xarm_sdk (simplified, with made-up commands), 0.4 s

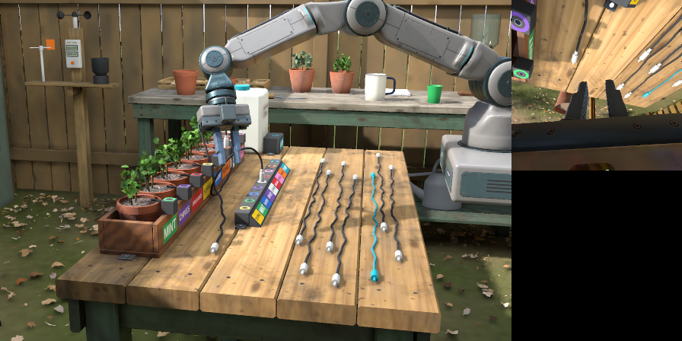R 652 315 174, -24 40 -89, -85 -52 -1, 23. Base. Camera 325 1576 487, 20 -95 -25, -98 -21 1
arm.set_servo_cartesian([652.3, 314.7, 173.6, -179.6, 27.6, -58.5])
arm.set_gripper_position(180)
base.move(0.0, 0.0, 0.0)

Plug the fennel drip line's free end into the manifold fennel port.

arm.set_servo_cartesian([645.7, 352.7, 119.9, -179.2, 38.3, -73.2])
